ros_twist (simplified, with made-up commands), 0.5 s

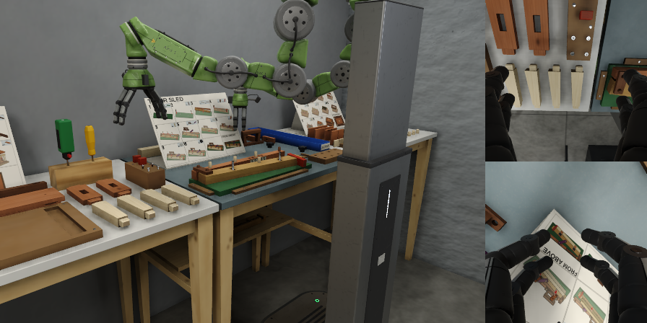R 553 -31 127, 0 1 -100, -70 71 0, 34, tips 19 -25 146, 18 25 146, -18 25 147, -18 -25 147. L 410 528 243, 0 0 -100, 0 -100 0, 126, tips 18 74 147, 18 -74 147, -18 -74 147, -18 74 147. Base. Camera -662 1105 436, 70 -66 -27, -69 -73 1

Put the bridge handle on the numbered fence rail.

right_twist: {linear: {x: 0.040, y: -0.227, z: -0.014}, angular: {x: 0.00, y: -0.01, z: 0.83}}
right_gripper: {position: 0.035}
right_thumb: {thumb_x: 0.000, thumb_y: 0.000, thumb_z: 0.000}
right_index: {index_x: 0.000, index_y: 0.000, index_z: 0.000}
right_middle: {middle_x: 0.000, middle_y: 0.000, middle_z: 0.000}
right_ring: {ring_x: 0.000, ring_y: 0.000, ring_z: 0.000}
left_twist: {linear: {x: 0.000, y: 0.001, z: 0.000}, angular: {x: 0.00, y: 0.00, z: 0.00}}
left_gripper: {position: 0.126}
left_thumb: {thumb_x: 0.000, thumb_y: 0.000, thumb_z: 0.000}
left_index: {index_x: 0.000, index_y: 0.000, index_z: 0.000}
left_middle: {middle_x: 0.000, middle_y: 0.000, middle_z: 0.000}
left_ring: {ring_x: 0.000, ring_y: 0.000, ring_z: 0.000}
cmd_vel: {linear: {x: 0.000, y: 0.000}, angular: {z: 0.000}}
